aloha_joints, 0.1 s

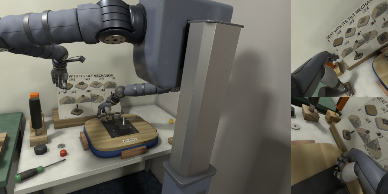R joints 37 -1 -68 58 21 -42 23, 528 116 84, 0 0 -100, 78 63 0, 18, tips 15 29 124, 24 62 126, 6 63 125, -10 41 65, -22 40 58. L joints 64 68 -83 106 47 -51 53, 549 333 292, 0 0 -100, -100 0 0, 96, tips 15 12 123, 21 -106 124, 4 -106 125, -13 -107 122, -28 -104 102. Torso joints 862. Base. Camera -478 409 589, 82 -47 -31, -47 -88 8
[1.120, 1.185, -1.440, 1.852, 0.816, -0.883, 0.918, 1.00, 0.015, 0.012, 0.123, 0.021, -0.106, 0.124, 0.004, -0.106, 0.125, -0.013, -0.107, 0.122, -0.028, -0.104, 0.102, 0.650, -0.021, -1.193, 1.006, 0.365, -0.733, 0.404, 0.19, 0.015, 0.029, 0.124, 0.024, 0.062, 0.126, 0.006, 0.063, 0.125, -0.010, 0.041, 0.065, -0.022, 0.040, 0.058, 0.862, 0.000, 0.000, 0.000]

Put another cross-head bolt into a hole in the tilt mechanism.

[1.120, 1.185, -1.440, 1.852, 0.815, -0.883, 0.919, 1.00, 0.015, 0.012, 0.123, 0.021, -0.106, 0.124, 0.004, -0.106, 0.125, -0.013, -0.107, 0.122, -0.028, -0.104, 0.102, 0.661, 0.009, -1.180, 1.104, 0.369, -0.810, 0.414, 0.17, 0.015, 0.031, 0.124, 0.024, 0.063, 0.126, 0.006, 0.062, 0.126, -0.010, 0.041, 0.066, -0.022, 0.040, 0.058, 0.862, 0.000, 0.000, 0.000]
